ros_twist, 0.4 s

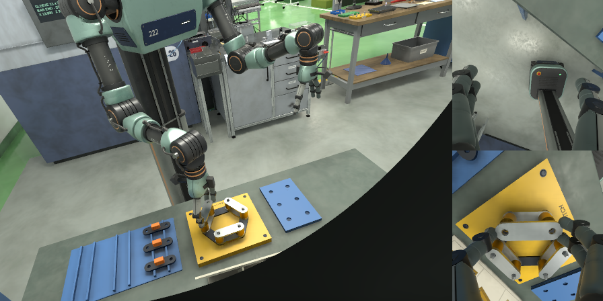R 461 -271 79, 0 0 -100, -51 86 0, 81, tips 0 -50 146, 12 49 146, -12 47 147. L 497 261 210, 0 0 -100, 0 -100 0, 126, tips 0 75 145, 12 -74 147, -12 -74 147. Base. Camera 937 -578 680, -61 55 -58, 73 67 -14

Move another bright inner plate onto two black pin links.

right_twist: {linear: {x: 0.001, y: -0.001, z: -0.035}, angular: {x: 0.00, y: 0.00, z: 0.00}}
right_gripper: {position: 0.066}
right_thumb: {thumb_x: 0.000, thumb_y: 0.000, thumb_z: 0.000}
right_index: {index_x: 0.000, index_y: 0.000, index_z: 0.000}
right_middle: {middle_x: 0.000, middle_y: 0.000, middle_z: 0.000}
left_twist: {linear: {x: 0.000, y: 0.000, z: 0.000}, angular: {x: 0.00, y: 0.00, z: 0.00}}
left_gripper: {position: 0.126}
left_thumb: {thumb_x: 0.000, thumb_y: 0.000, thumb_z: 0.000}
left_index: {index_x: 0.000, index_y: 0.000, index_z: 0.000}
left_middle: {middle_x: 0.000, middle_y: 0.000, middle_z: 0.000}
cmd_vel: {linear: {x: 0.000, y: 0.000}, angular: {z: 0.000}}
